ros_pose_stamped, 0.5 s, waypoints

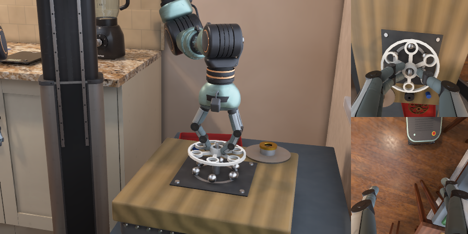R 478 -197 206, 0 0 -100, 0 100 0, 126, tips 0 -75 146, 12 74 147, -12 74 147. L 509 347 172, 0 0 -100, -42 -91 0, 22, tips 0 23 145, 12 -16 146, -12 -17 146. Base. Camera 1406 94 561, -93 16 -33, 17 99 1
right_pose: {position: {x: 0.4785, y: -0.1970, z: 0.2058}, orientation: {x: 0.000, y: -1.000, z: 0.000, w: 0.001}}
right_gripper: {position: 0.1261}
right_thumb: {thumb_x: 0.0000, thumb_y: -0.0749, thumb_z: 0.1456}
right_index: {index_x: 0.0115, index_y: 0.0736, index_z: 0.1467}
right_middle: {middle_x: -0.0115, middle_y: 0.0736, middle_z: 0.1467}
left_pose: {position: {x: 0.5088, y: 0.3473, z: 0.1723}, orientation: {x: -0.977, y: 0.214, z: 0.000, w: 0.000}}
left_gripper: {position: 0.0224}
left_thumb: {thumb_x: 0.0000, thumb_y: 0.0228, thumb_z: 0.1446}
left_index: {index_x: 0.0115, index_y: -0.0164, index_z: 0.1461}
left_middle: {middle_x: -0.0115, middle_y: -0.0169, middle_z: 0.1461}
base: {forward: 0.0000, left: 0.0000, turn_left: 0.000}

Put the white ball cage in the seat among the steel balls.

right_pose: {position: {x: 0.4785, y: -0.1972, z: 0.2058}, orientation: {x: 0.000, y: -1.000, z: 0.000, w: 0.000}}
left_pose: {position: {x: 0.5085, y: 0.3467, z: 0.1603}, orientation: {x: -0.977, y: 0.214, z: 0.000, w: 0.000}}
left_gripper: {position: 0.0077}
left_thumb: {thumb_x: 0.0000, thumb_y: 0.0082, thumb_z: 0.1390}
left_index: {index_x: 0.0115, index_y: -0.0051, index_z: 0.1419}
left_middle: {middle_x: -0.0115, middle_y: -0.0051, middle_z: 0.1421}
